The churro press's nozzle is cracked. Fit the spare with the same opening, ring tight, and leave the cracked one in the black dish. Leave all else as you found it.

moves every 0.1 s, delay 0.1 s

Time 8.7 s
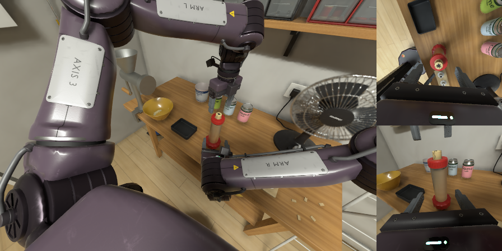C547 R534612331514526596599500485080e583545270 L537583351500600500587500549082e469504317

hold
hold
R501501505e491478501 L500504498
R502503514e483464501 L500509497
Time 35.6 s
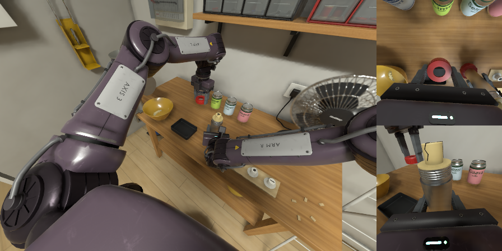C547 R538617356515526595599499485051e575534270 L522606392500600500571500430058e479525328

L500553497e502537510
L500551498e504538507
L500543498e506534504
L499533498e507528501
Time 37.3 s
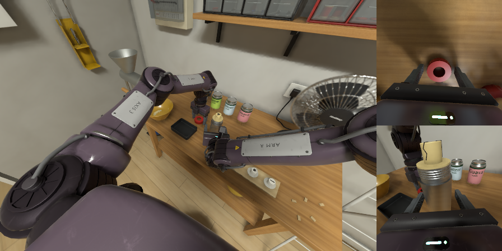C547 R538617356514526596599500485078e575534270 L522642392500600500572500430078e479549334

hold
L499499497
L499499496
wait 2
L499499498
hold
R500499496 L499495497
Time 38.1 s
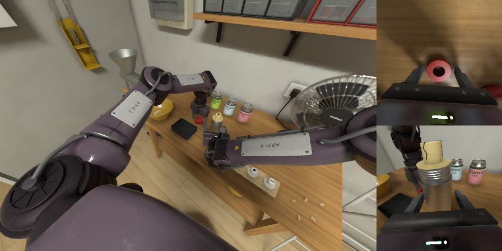C547 R538617356514526596599500485078e575534270 L522642392500600500572500430078e478549334

R499498492499500500500e506502499 L499488497
R498496484498500501500e516504496 L500477498
R497495475497500501500e522505493 L500463497
R496494467495500501500e525507492 L500454497
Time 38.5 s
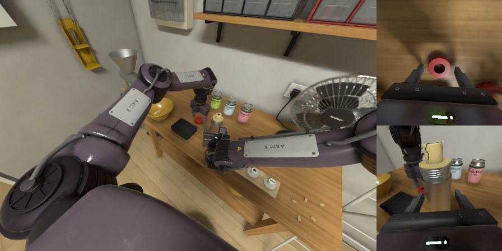C547 R538617353514527595599500485078e579534269 L522637392500600500572500430078e477546334

R495494462494500501500 L500449497
R499495460494501501468 L499448497
R506498460493503501500 L499449497e512475490
R516502463493504502500 L501450496e515472487
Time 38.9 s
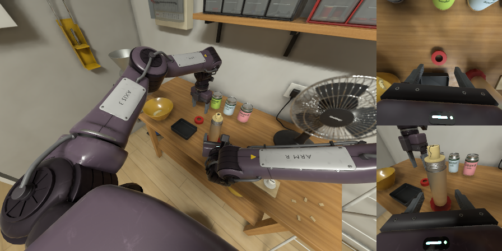C547 R536615337514536592599500485078e592541265 L522616392500600500572500430078e477535332

R526507467493506503500 L502448494e516471484
R530509470492508503500 L503451487500500501468e511472483
R530510471492508503500e523548472 L506457476e503471484
R526508474493507502500e517547470 L509469471e496476487
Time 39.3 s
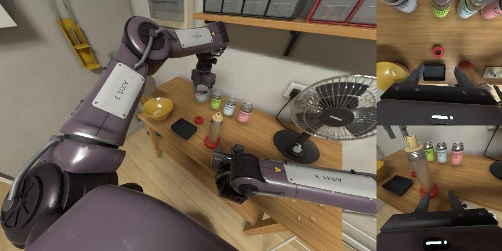C547 R546617323520547586597502476046e605560255 L522593390500600500572500430078e479520326

R519506479495505501500e511548469 L509484471500500500500e492485493
R515505484496505501500e505555461 L508494473e492491495
R516505485496505501500e499557455 L508496474e494490495
R519505482495505501500e493553451 L511496470e494491495
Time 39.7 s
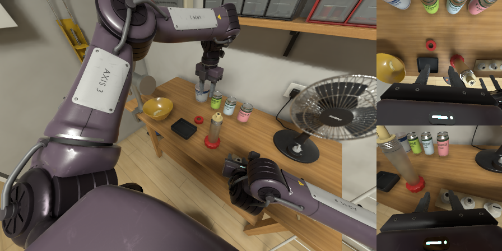C547 R556621314525555579595502468046e611584239 L527584378500600500572500430046e474511322

R522505478495506502500e486549449 L513498463e492493496
R524506476495507502500e482542449 L514498459e493493496
R523506477495507501500e482531452 L514498458e497491493
R520506480495506501500e485520460 L514498461e500492493
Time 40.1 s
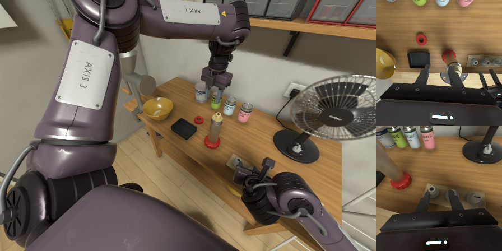C547 R566624306531562572591502460046e604606216 L532583363500600500572500430046e469506320

R515504486497504501500e491510475 L510499471
R508501493498502500500e496504487 L505500484
R503500498e500500494 L502500494
R500500499e503497498 L500500498
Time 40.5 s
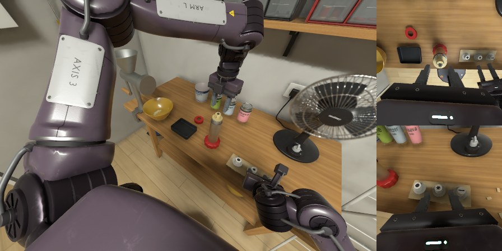C547 R573626300534567566589500454046e599613203 L537583351500600501572501430046e468504318

Re504497499 L499500498
R499498498
hold
R499499499
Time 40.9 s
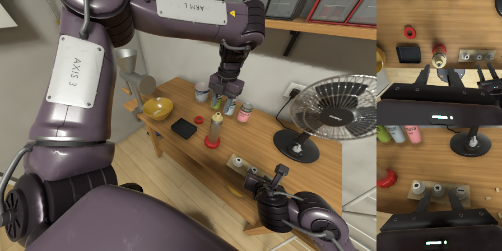C547 R574626299534567566589500454046e600612201 L537583350500600500572500430046e468504318

L499499499
hold
hold
hold
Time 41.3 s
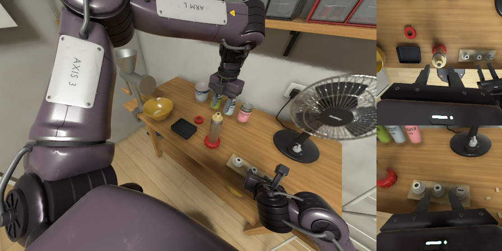C547 R574626299534567566589500454046e600612201 L537583350500600500572500430046e468504318

R499499500 L499500500
hold
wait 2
R500504504 L499505499
R502509510 L498511499
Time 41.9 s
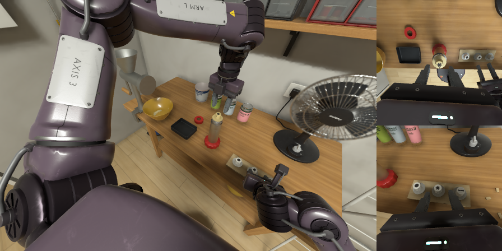C547 R574626299534567566589500454046e600612201 L537583350500600500572500430046e469504318

R505513515e541454524 L499518500
R506516516e539448522 L499521500
R507516514 L499519499
R505513512 L498515498
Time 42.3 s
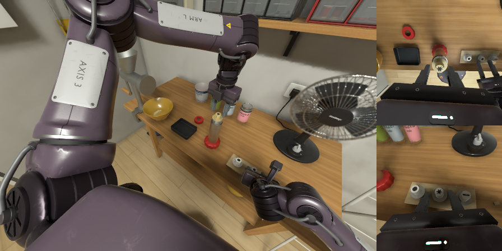C547 R576632305535567566589500453046e615595211 L537590350500600500572500430046e468507320

R503507507 L499508498
L499502499
hold
R499499499500500500475 L499499499500499500475
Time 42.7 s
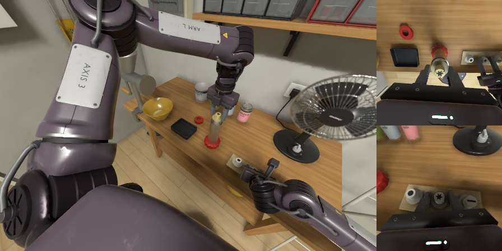C547 R578636309535567566589500454046e620586214 L537595350500600500572500430046e468509322

R499499499
hold
hold
hold
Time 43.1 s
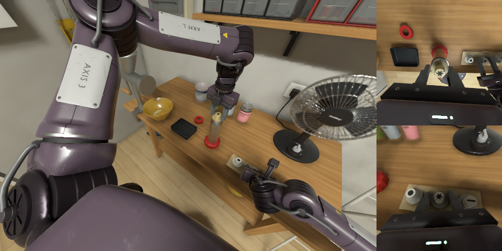C547 R577636309535567566589500453046e619587214 L537595350500600500572500431046e468509322

hold
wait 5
L498500500
hold
hold
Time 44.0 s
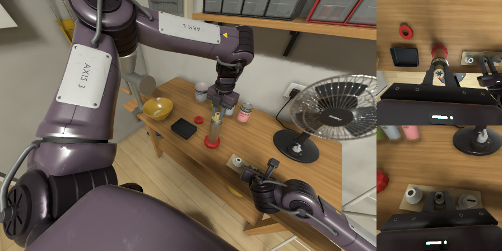C547 R577636309535567566589500454024e619587214 L537595350500600500572500431024e467509322

hold
R499499500e501495505
Re503488512
Re504484517
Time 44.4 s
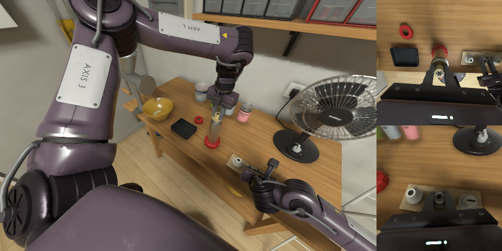C547 R577636309535567566589500453024e619586215 L537595351500600500572500431024e467509322

Re503482518
Re503480518
Re502478518
Re501477519
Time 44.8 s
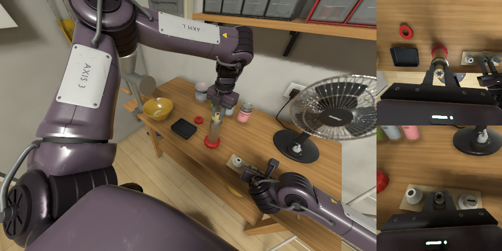C547 R577636309535567566589500454024e621578223 L537595351500600500572500431024e467509322

Re500476519
R499498499e499476518 L499499499
R499492499e499485512 L499493499
R498484500 L497487500
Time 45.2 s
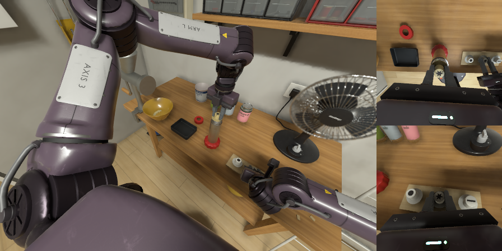C547 R577635309535567566589500454024e621567230 L537595350500600500572500431024e467509322

R496473501500499500500e497495509 L491482504
R494466504500498500500e497482514 L482483509
R488469510499492500500e501477505 L469491516
R482476515498486500500 L460501522
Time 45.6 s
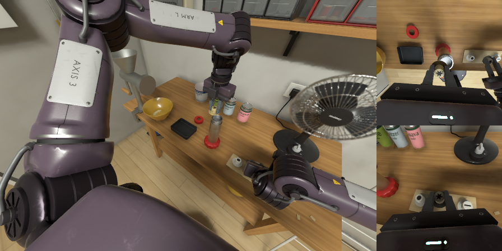C547 R576624311532567567590500457024e620563235 L531588354500600500572500431024e464506321

R479481518498482500500 L458506523e476503502
R479481520499481501500e506498488 L458507523e478503501
R479480520501482501500 L459511522e479506503
R479480519501482500500 L461517521e481510505
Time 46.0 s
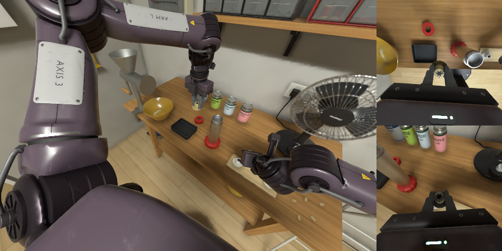C547 R567615319513569571598500482024e622557231 L513591365500600500572500431024e453507321

R479478519502482500500 L467526518e484518510
R479477518502483500500 L473535514e486526514
R480472519501488500500 L482542509e489531515
R479466521501493501500 L490545505e493533515
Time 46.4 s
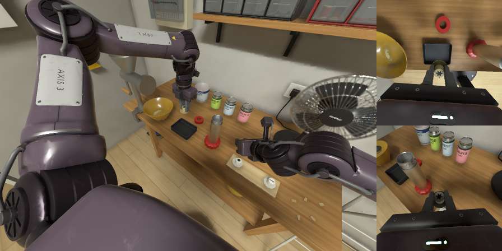C547 R558605328495567574600500508024e623555231 L499604372500600500572500431024e444515325

R480463520 L495544501e498530514
R483463517 L499540499e501526511
R488471511 L501528498e502520508
R493482505 L501516498e502514505
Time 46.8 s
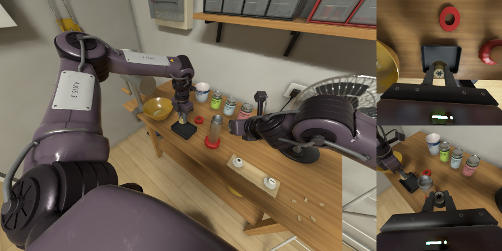C547 R550590337491567574599500512024e617547241 L497624373500600500572500431024e441528330

R498491501 L501506498
R500496500
L500499498
hold
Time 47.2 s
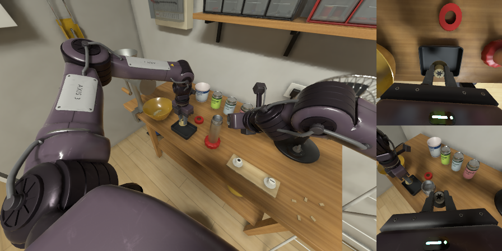C547 R549586339491567574599500511024e615544244 L497626373500600500572500431024e441531331

L500500499
hold
hold
hold
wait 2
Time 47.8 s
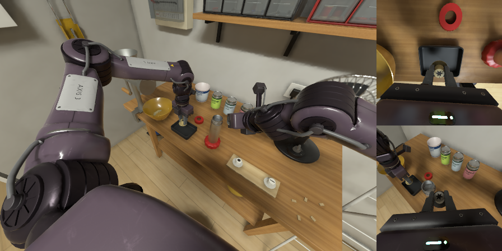C547 R549586339491567574599500511024e615544244 L497627373500600500572500431024e441531331

R501499497 L501498497
hold
hold
hold
R496500503 L501502499
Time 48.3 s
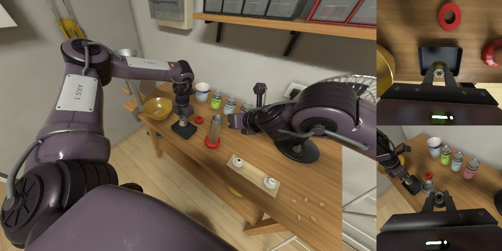C547 R549586338491567574599500511024e615544244 L498627373500600500572500431024e441531331

R491500509 L503505500
R484500517 L504510500
R479501523 L504515500e505514505
R478502523 L503517499e504516505
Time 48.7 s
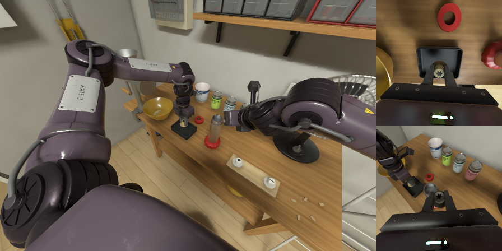C547 R545587343491567574599501511024e611544249 L499629374500600500572500431024e442533332

R481503520 L500516499
R489507511 L500512498
R497511502 L501508498
R500510498 L502505498
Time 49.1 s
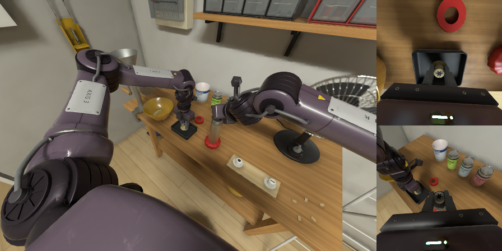C547 R537589352492567574599500511024e604544256 L499637373500600500572500431024e444538333

R501507498 L501504498
R500503498 L499503499
L499501499
hold
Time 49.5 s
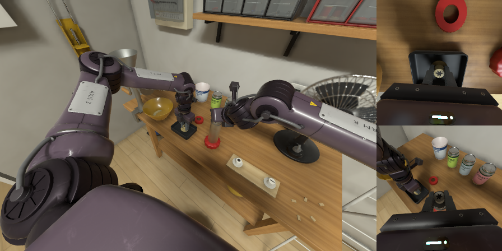C547 R537593352491567574599500511024e603546257 L499639373500600500572500431024e444539334

hold
R500499499500500500522 L500498498500500500516
hold
R500499498 L500499499
hold
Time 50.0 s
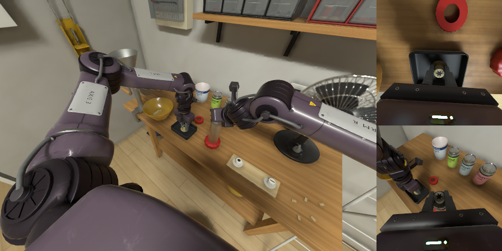C547 R537593352491567574599500511024e603546257 L499639373500600500572500431024e444539334

hold
hold
R501499497 L501498498
R501498492 L501495498
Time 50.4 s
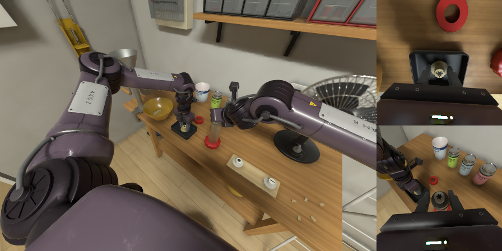C547 R537593352491567574599500511046e604546257 L499639373500600500572500431040e444539334

R502496484 L500490499
R504493470 L499482498
R504493460501500500534 L501476498500500500540
R502501463505503500500 L508472504
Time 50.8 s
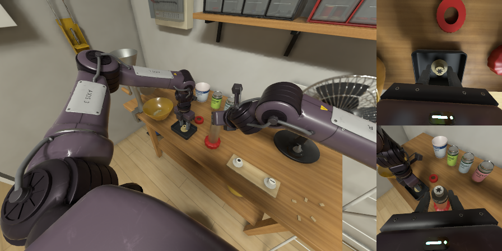C547 R538591345491567574599500511046e607546253 L499635373500600500572500431040e443538333

R500510472509506499500 L514475510
R498518484512507499500 L522487517
R496522492514508500500 L527500522
R494524493515509500500e493515508 L529506523
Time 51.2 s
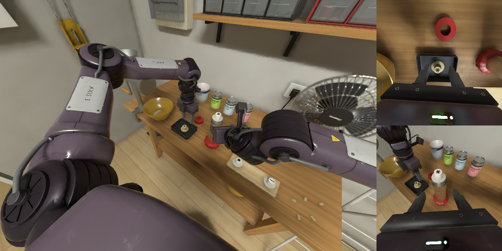C547 R538595334498557582600498504077e611549251 L505626379500600500572500431055e450535334

R493524492516509500500e489503512 L527507522
R494523492516508500500e485489516 L523505518
R496520492514507500500e478480521 L520503514
R498513494510505500500e477482519 L514501509
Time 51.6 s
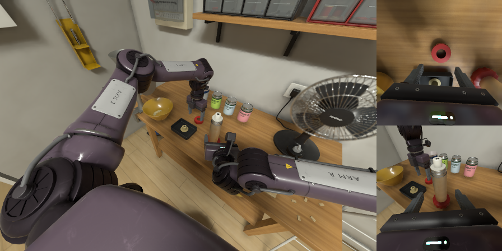C547 R534606330509536593600499491080e605552255 L517629388500600499572500431080e468539334

R499507497506503500500e483490513 L508501505
R500503498503502500500e491496507
Re496497503 L501499499
hold
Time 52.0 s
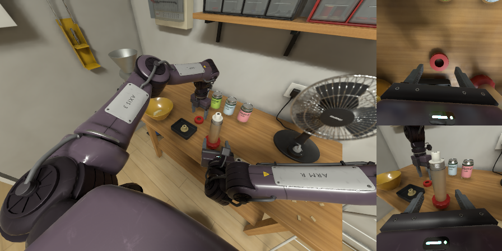C547 R534611329515526595599500485080e598548261 L521630392500600499572500431080e477541333

R499499498 L500499498
hold
hold
hold
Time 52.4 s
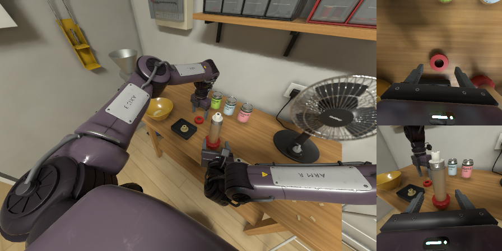C547 R534611329515526595599500485080e598548261 L522630392500600500572500431080e477542333

hold
hold
L499499497
hold
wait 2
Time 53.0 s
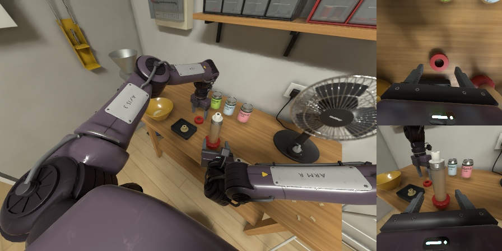C547 R534611329515526595599500485080e598548261 L521630392500600500572500431080e477542333

R501500504 L500501497
R502502510 L500504497
R504504519 L499509498
R505506527 L499513498
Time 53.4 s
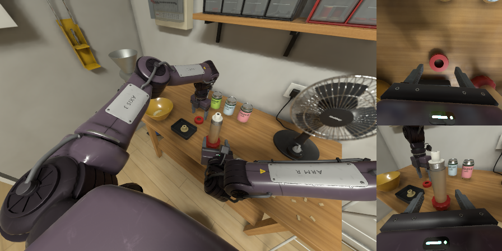C547 R534612333515526595599500485080e596547262 L521632392500600500572500431080e477542334

R505507532 L500515498
R505507533 L500515498
R506506531 L500514498
R505506528 L500513497
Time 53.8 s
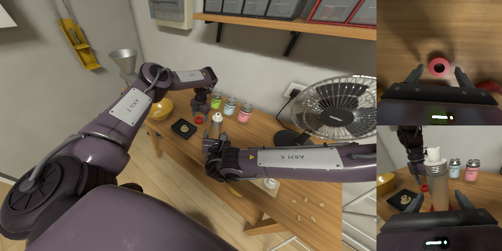C547 R537616348515526595599500485080e589541266 L522639392500600500572500431080e478546334

R504504521 L500509497
R502502513 L499505498
hold
R500499499
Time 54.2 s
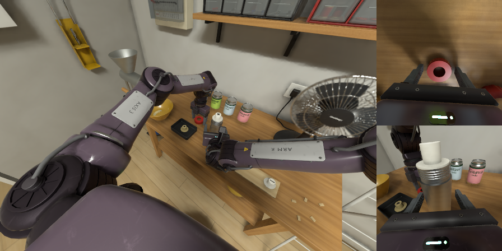C547 R538618356515526595599500485080e584540268 L522643392500600500572500431080e479549333

R500499498
R500499499501500500460 L500499497501500500467
R500499499501500500460
R500499498500500500460 L499499498500500500500
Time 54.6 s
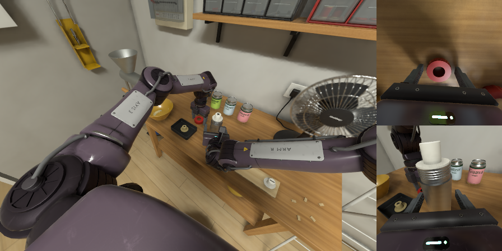C547 R538618357515526596599500485080e583540269 L522643392500600500572500431080e478549334

hold
hold
R501499499500500500467
hold
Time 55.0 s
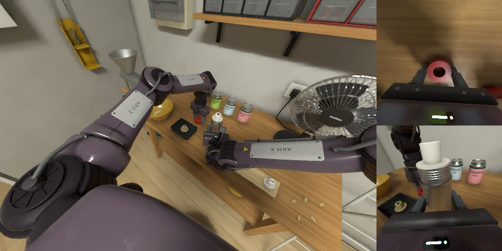C547 R538618356515526595599500485052e584540268 L522643392500600500572500431059e478549334

hold
hold
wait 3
L499491497
L499482497500499500500
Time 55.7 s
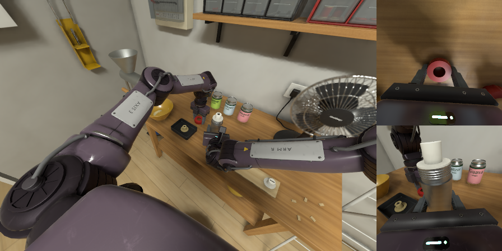C547 R539618356515526595599500485051e584540268 L522643392500600500572500431058e478549334

R500499498 L500469498500498500500
L500458498500498500500
L500451497500497500500
L500448496500497500500e508477494
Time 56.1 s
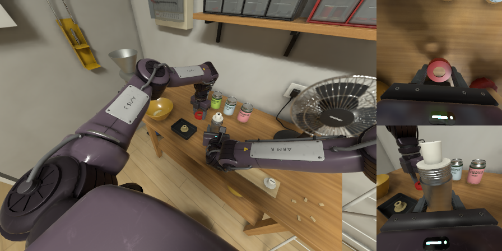C547 R539618356515526595599500485051e584540268 L522630392500600500574500432058e476542333

L500447497500497501500e512474490
L500447496500497501500e515473488
L502448491500497500500e511471487
L504452484500496500500e507471486
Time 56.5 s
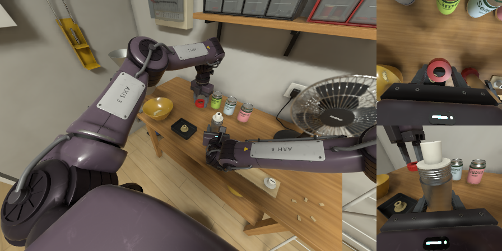C547 R539617356515526595599500485051e584540268 L522607392500600500577500436058e478529330

L508459473500495500500e500471487
L512467463500494500500e493471487
L514478456499494500500e490474487
L516487452499494500500e490481490
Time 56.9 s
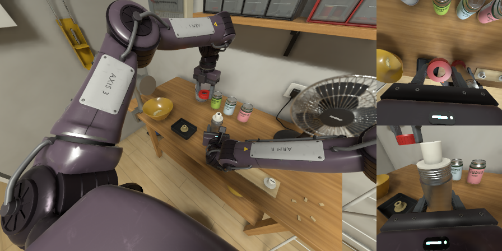C547 R538617356515526596599500485051e584540268 L526588381500600501581500442058e475514324

L517492450500494500500e491485491
L517494450500495500500e494487491
L516496454500495500500e498493495
L514500461499495500500e500499499
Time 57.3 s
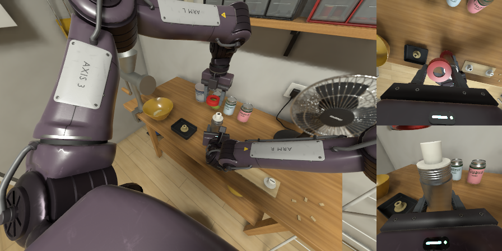C547 R539617357515526596599500485051e584540269 L533584360500600501586501449058e469506319

L509510476
L504518489
L501519496
L501514498
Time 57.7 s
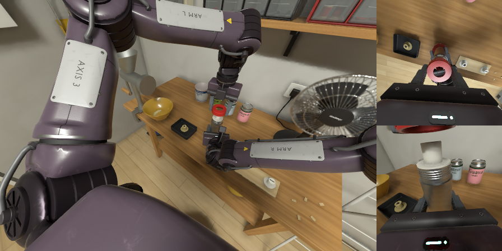C547 R538617357515526595599500485051e583540269 L537588350499600500588500453058e468507320

L500508498
hold
hold
L500499499
